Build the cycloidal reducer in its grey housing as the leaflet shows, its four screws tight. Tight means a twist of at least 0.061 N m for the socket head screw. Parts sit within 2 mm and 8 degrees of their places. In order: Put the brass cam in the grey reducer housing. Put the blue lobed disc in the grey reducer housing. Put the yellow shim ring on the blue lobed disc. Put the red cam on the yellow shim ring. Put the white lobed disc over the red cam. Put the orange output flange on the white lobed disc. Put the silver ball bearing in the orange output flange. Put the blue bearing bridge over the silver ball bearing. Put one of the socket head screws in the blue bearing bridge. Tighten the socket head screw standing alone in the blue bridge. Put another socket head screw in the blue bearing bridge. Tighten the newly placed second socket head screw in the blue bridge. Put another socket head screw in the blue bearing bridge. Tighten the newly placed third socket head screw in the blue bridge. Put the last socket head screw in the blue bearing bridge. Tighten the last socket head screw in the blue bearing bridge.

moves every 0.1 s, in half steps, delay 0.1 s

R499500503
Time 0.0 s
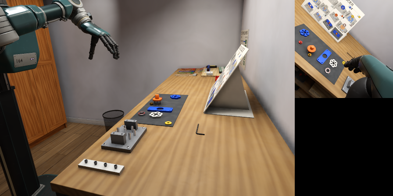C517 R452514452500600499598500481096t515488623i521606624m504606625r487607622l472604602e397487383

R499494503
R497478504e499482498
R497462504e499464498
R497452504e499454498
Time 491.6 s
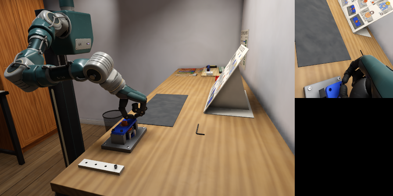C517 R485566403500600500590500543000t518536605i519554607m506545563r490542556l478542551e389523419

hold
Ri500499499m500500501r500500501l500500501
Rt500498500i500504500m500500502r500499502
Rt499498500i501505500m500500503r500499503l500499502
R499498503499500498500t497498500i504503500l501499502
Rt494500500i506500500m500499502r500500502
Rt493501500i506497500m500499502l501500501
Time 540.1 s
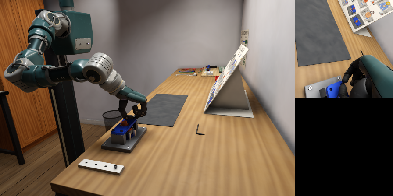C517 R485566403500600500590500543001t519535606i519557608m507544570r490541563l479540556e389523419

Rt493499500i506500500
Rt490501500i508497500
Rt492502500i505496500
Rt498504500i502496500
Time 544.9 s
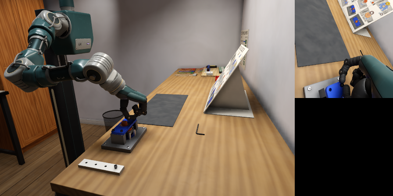C517 R485566403500600500590500543000t511539606i524552609m507544570r490541563l479540556e389523419

Rt506503498
Ri498496497
Rt507503498i497496497
R496500504
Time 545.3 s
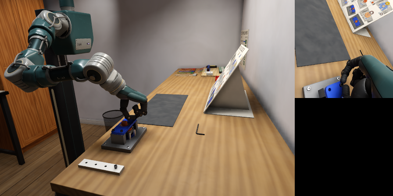C517 R485566403500600500590500543000t513539606i522553609m507544570r490541563l479540556e389523419

Rt507504497
Rt507504497
Rt505497500i499502500
Rt505496500i499505500
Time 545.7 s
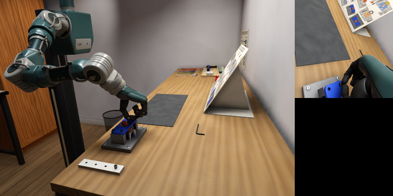C517 R486566403501600500590500543000t515538606i519553608m507544570r490541563l479540556e389523419

Rt504496500i499506500
Rt499498500i501504500
Rt494499500i505500500
Rt491501500i508497500
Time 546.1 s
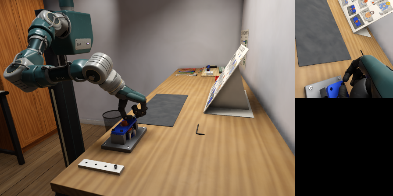C517 R485566403500600500590500543003t518534606i519559608m507544570r490541563l479540556e388523419

Rt492502500i507496500
Rt497503500i503496500
Rt502505499i498494499
Rt505507498i495493497
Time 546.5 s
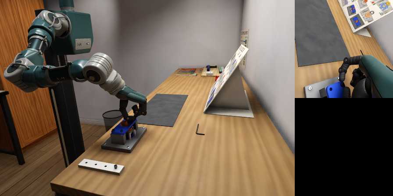C517 R485566403500600500590500543000t510536606i527554608m507544570r490541563l479540556e389523419

Rt506505499i496494498
hold
hold
Ri497495497
Rt505504498
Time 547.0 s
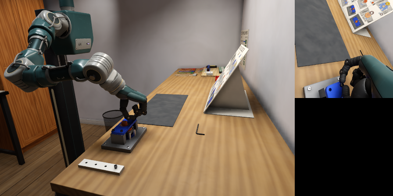C517 R485566403500600500590500543000t512538606i524552609m507544570r490541563l479540556e389523419

Rt506504497
Ri498495496
hold
Rt506505498i498495497
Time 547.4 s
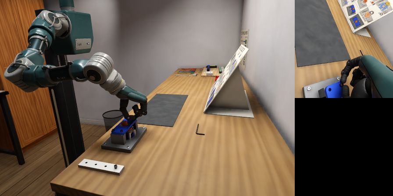C517 R485566403500600500590500543000t513538606i522553609m507544570r490541563l479540556e389523419

Rt503499500i498501500
Rt503497500i500503500
Rt503496500i501505500
Rt500497500i502504500
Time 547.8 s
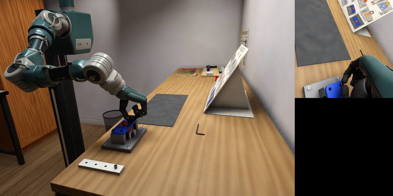C517 R485566403500600500590500543000t515536606i520555608m507544570r490541563l479540556e389523419

Rt496499500i503501500
Rt494501500i505498500
Rt493501500i505497500
Rt497502500i503497500
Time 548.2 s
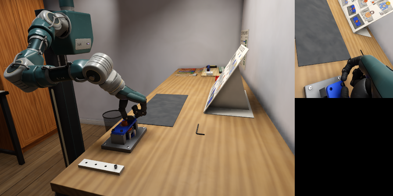C517 R485566403500600500590500543002t512534606i524557608m507544570r490541563l479540556e388523419

Rt501504499i499496499
Rt504507499i496493498
Rt505507498i495493497
Rt505504499i497495498
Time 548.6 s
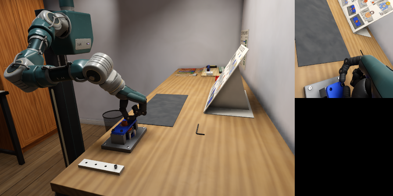C517 R485566403500600500590500543000t511539605i525552608m507544570r490541563l479540556e389523419

hold
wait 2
Rt505504498
Ri497495497
hold
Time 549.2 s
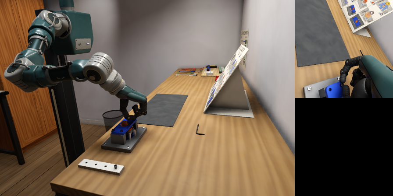C517 R485566403500600500590500543000t512539606i524553609m507544570r490541563l479540556e389523419

Ri498495497
Ri499495497
Rt500498499i501501499
Rt500497499i503504499
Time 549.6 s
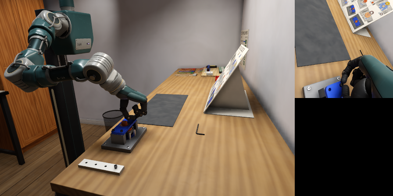C517 R485566403500600500590500543000t513538606i521553609m507544570r490541563l479540556e389523419

Rt499496500
Rt498498500i503502500
Rt497499500i503500500
Rt497500500i503498500
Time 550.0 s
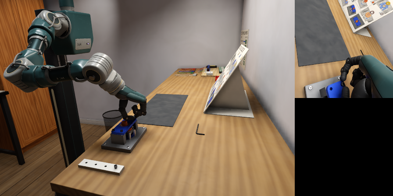C517 R485566403500600500590500543001t511535606i525557608m507544570r490541563l479540556e388523419

Rt498501500i501498500
Rt500503500i499497500
Rt503506499i496494499
Rt505507499i495493498
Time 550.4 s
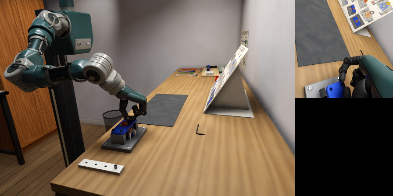C517 R485566403500600500590500543000t509537606i526554608m507544570r490541563l479540556e388523419

Rt506505499
hold
hold
Rt504504498
Ri499495497
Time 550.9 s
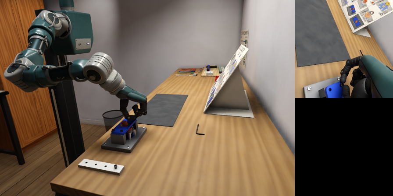C517 R485566403500600500590500543000t512539606i524553609m507544570r490541563l479540556e389523419

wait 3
Rt504504498i498495497
Rt503504498
Rt501501499i500498498
Rt498497499i502502499
Ri503503500
Rt499496500i500504500
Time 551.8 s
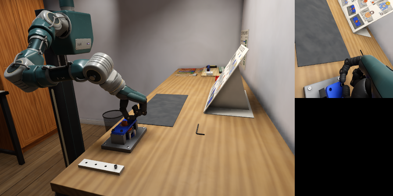C517 R485566403500600500590500543000t511538605i525554608m507544570r490541563l479540556e389523419

Rt503497500i497504500
Rt506498500i495503500
Rt506499500i495502500
Rt499500500i501500500m500500501l500500501
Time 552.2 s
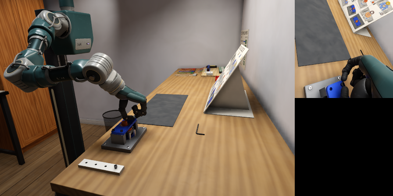C517 R485566403500600500590500543002t515534605i522558608m507544570r490541563l479540556e388523419

Rt500499501i499502500m500499503r500500502l500500502
Rt502499501i497502500m499499504
Rt503501501i497498500r500500503l500499503
Rt502504501i499495500m500500501
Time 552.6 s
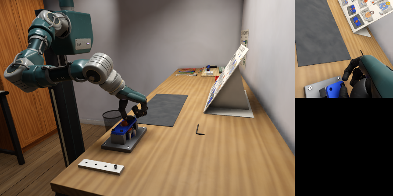C517 R485566403500600500590500543004t517533606i519560608m506543574r490541565l479540558e389523419

Rt500505500i500495500
R500496504i500495500
Rt500500499i500498499
R499498503t501502497i501497497m500500499r500500498l501500499
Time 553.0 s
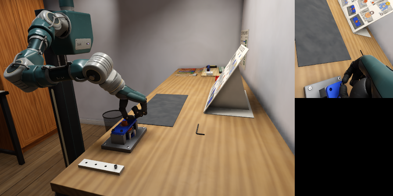C517 R485566403500600500590500543000t517536607i519554609m506543574r490541566l478539560e389523419

Rt501504497i501496497m500500498
Rm500500498r500500498l500500498
Rm500500498r500500498
Rt500505498i500496498m500500498
Rt501506497i501495498l500501499
Rt501507497m500500499r500500499
Ri501493497m500500499l501500499
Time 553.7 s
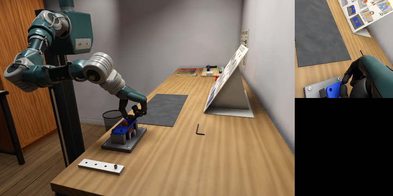C517 R485566403500600500590500543000t517536606i519554607m507544571r490541563l478539557e389523419

Rt501508496i501493496r500500499
Rt501509495i501492495m500500499
hold
Rt501511494i501491495m500500499r500501499l500501499
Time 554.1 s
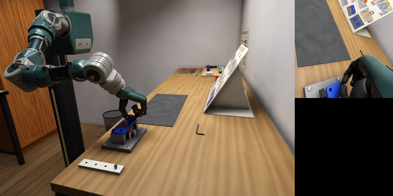C517 R485566403500600500590500543000t518536606i519554608m507544570r490540562l479539556e389523419

R499500503
Rt501512494i502490494
hold
Rt502513493i502488493m500500499r500500499
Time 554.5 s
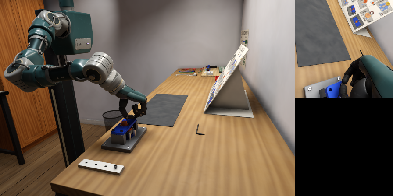C517 R485566403500600500590500543000t517537607i520554608m507544569r490541561l479540555e389523419

hold
Rt502514492i501487492l500500499
hold
Rt502515491i502486491m500500499r500500499
R497500504501508502500t503516490
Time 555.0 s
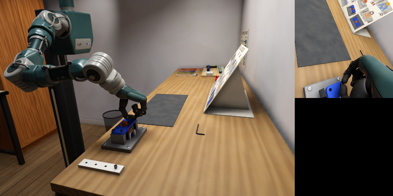C517 R485566403500600500590500543000t517537607i520554608m507544568r490541560l478540555e389523419

R499500503501516502500i503485490
R498502501500518500500t503517489
R498502501499520498500
R498502501500520500500t504518488i504484488m500501499r499501499l500500499
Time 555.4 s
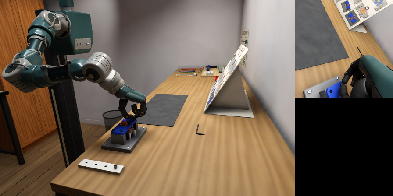C517 R485566403500600500594500533000t517537607i519554608m507544567r490541560l478540554e387524419

R498502501500520500500
R498502501500520500500t504519487i504483488
R498502501500522500500
R498502501500522500500t504520486i504482487m500500499r500500499
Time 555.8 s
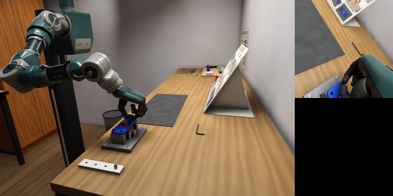C517 R485566403500600500598500519000t517537607i519554608m507545566r490542559l478540553e384524419

R498502501498520501500
R498502501498520501500t504521485i504481486l501501499
R499502503500520500500
R499502503500520500500t504522484i504480485m500500499r500501499
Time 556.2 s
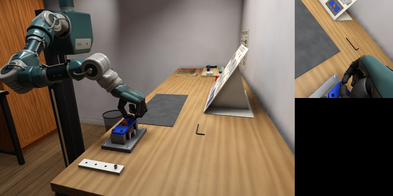C517 R485566403500600500600500503000t517537607i519554608m507545565r490542558l478541553e382525420

R498502501500520500500
R498502501500520500500t505523483i505479484
R499502503500520500500
R499502503501522502500t505524482i505479483m500500499r500500499l500500499
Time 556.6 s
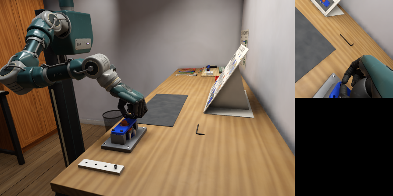C517 R485566403501600500599499489000t517537607i519553608m507545565r490543558l479541552e381526421

R498502501501520502500t505525481i505478482
R498502501498512501500
Rt505526480i505477481
R499502503500502500500
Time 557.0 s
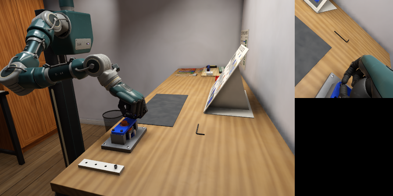C517 R485566403500600500597500478000t517537607i519553608m507545564r490542557l478541552e380527421

Rt506527479i506477480r500501499
R499502503500502500500
R499504503500508500500
R498504501500516500500
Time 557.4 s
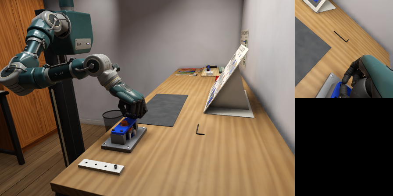C517 R485566403500600500597500476000t517537607i519553609m507545564r490543556l478541551e380527421

R498504501500520500500
R498504501499520503500
R498504501499514503500
R499504503500506500500
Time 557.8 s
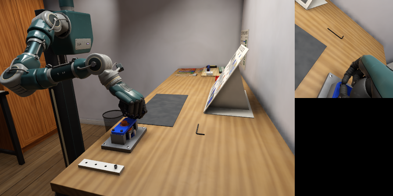C517 R484566403500600500593500464000t517537607i519553609m507545564r490543556l478541551e381529423

hold
hold
R499504503500510500500
R498504501500518500500
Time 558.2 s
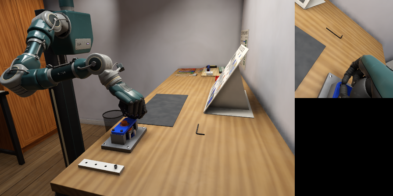C517 R484566403500600500592500462000t517537607i519553609m507545564r490543556l478541551e381529423

R498504501501520502500
R499504503499520503500
R499504503498514501500
hold
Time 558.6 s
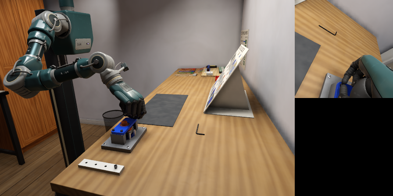C517 R484566403500600500586500449000t517537607i519553609m507545564r490543556l478541551e382531425

hold
R498504501501510502500
R498504501501518502500
R498504501500520500500
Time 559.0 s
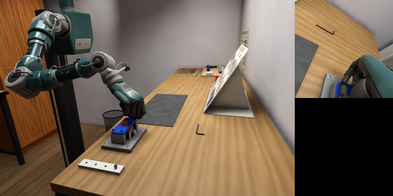C517 R484566403500600500583500445000t516537607i519553609m507545564r490543556l478541551e382532425

R499504503500520500500
R499504503500514500500
hold
hold
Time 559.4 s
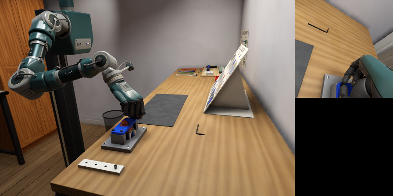C517 R484566403501600500577500436000t516537607i519554609m507545564r490543556l478541551e384534427

R499498503500500500500
hold
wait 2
Rt506524482i505479483m500501499
R499500503t503511494i502490494m500500499
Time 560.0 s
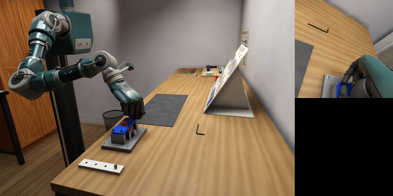C517 R484565403501600501577500436000t516537607i519554609m507545564r490543556l478541551e384534427

R498502501498502501500t500499500i500500501m500499500
R499504503i500501500m500499501
Rt499498500i499502500
Rt500497500i499503500
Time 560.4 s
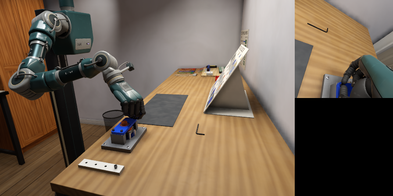C517 R484566403500600500576500435000t516536607i519554609m507544564r490543556l478541551e384534427

Rt500495500i499505500r500500501
Rt501494500i499508500m500500505r500500503l500499504
Rt501498499i499507499m500500506r500498505l500499503
Rt502500499i500503499m500500506r500496505l501497504
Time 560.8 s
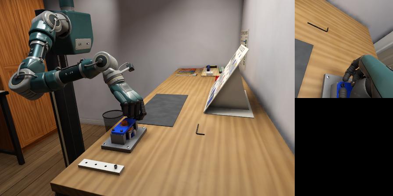C517 R484566403500600500576500435008t516530607i518561609m507544567r490543559l478541554e384534427

R499496503m499500505r500498504l501498503
R499484498t501501500m499500504r500500504l501499503
R498470492500502500500r500500502
R492468466498506505500r500500502l500500502
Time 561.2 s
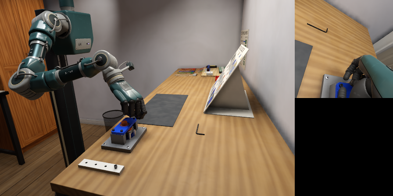C517 R484564403500600500576500435007t518531606i518563608m506544573r490540564l479539558e384533427

R486474437496512509500m500500501
R485484416494518510500r500500501
R484494405492522511500l500501501
R481500400491524513500
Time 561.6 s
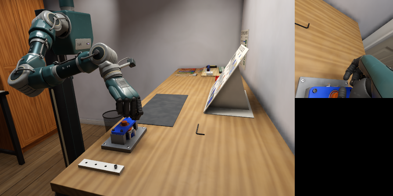C517 R481560388494600497569502428007t518532606i518563608m506544574r490540566l479538559e387529423

R481500400488524513500
R482502402488524513500
R480504403488524511500
R483516417489520510500
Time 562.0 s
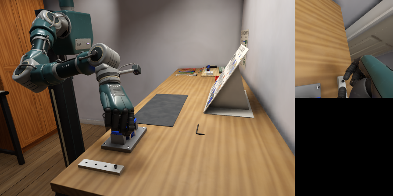C517 R477561365483598493554503416007t518532606i518563608m506544574r490540566l478539560e394525421

R488532437490516507500
R493540463491510505500
R496540488495504503500
R498528501
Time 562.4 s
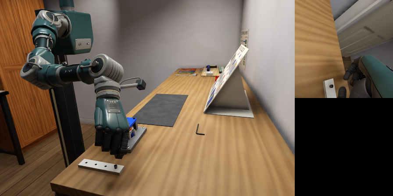C517 R475568352477597489545501411007t518532606i518563608m506544574r490540566l478539560e402522421

R500514504
hold
hold
hold
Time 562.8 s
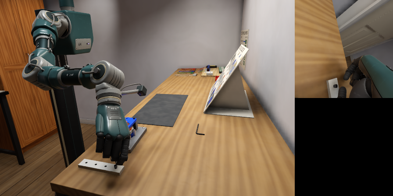C517 R475571352477597489545500411007t518532606i518563608m506544574r490540566l478539560e402523422

R497508504498502501500
R497518504
R497522504
R498518501
